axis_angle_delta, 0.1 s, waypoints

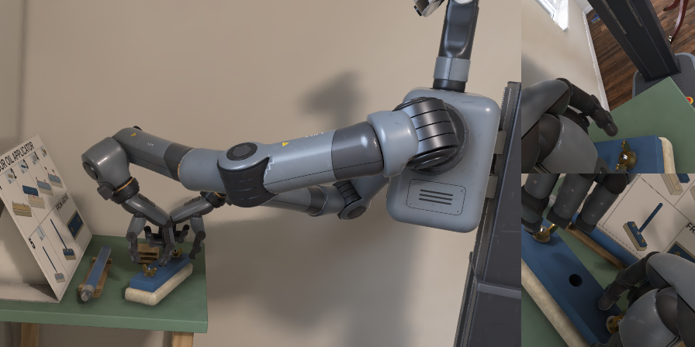R 565 -3 66, -1 1 -100, 94 33 -1, 22, tips 17 20 123, 26 73 125, 6 44 75, -13 40 67. L 583 126 90, 0 0 -100, 87 49 0, 22, tips 17 -20 124, 26 -73 125, 6 -44 75, -13 -40 66. Base. Camera 93 1247 527, 23 -95 -19, -96 -26 11

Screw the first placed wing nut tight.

right position: -0.2 -0.1 -1.2; rotation: -0.67 0.72 0.17 1.6; gripper: 2.2; thumb: 0.0 -0.1 0.0; index: 0.0 0.3 0.1; middle: 0.0 0.0 -0.1; ring: 0.0 0.0 -0.1
left position: 0.8 1.1 2.4; rotation: 0.01 0.02 1.00 15.6; gripper: 2.3; thumb: 0.0 0.0 0.0; index: 0.0 0.0 0.0; middle: 0.0 0.0 -0.1; ring: 0.0 0.0 -0.1
base: 0.0 0.0 0.0
